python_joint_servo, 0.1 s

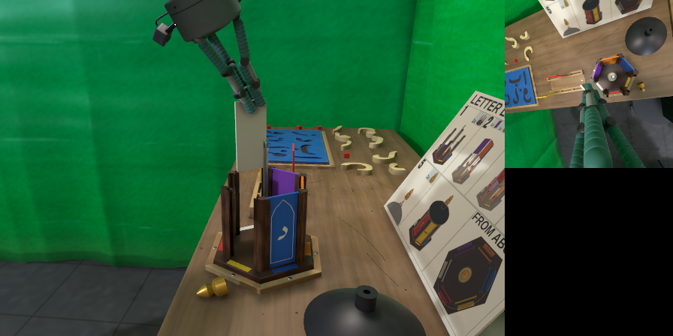R joints -22 78 28 120 -29 4 30, 453 -325 266, 24 -41 -88, -86 -51 0, 8. Torso joints 892. Base. Camera -200 -404 383, 93 11 -34, 12 -99 0
arm.servo_j([-0.381, 1.360, 0.494, 2.102, -0.513, 0.067, 0.523])
arm.gripper.move(0.008)
torso.move(0.892)
base.move(0.000, 0.000, 0.000)

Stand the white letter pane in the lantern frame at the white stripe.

arm.servo_j([-0.535, 1.515, 0.663, 1.949, -0.571, 0.072, 0.581])
arm.gripper.move(0.000)
torso.move(0.891)
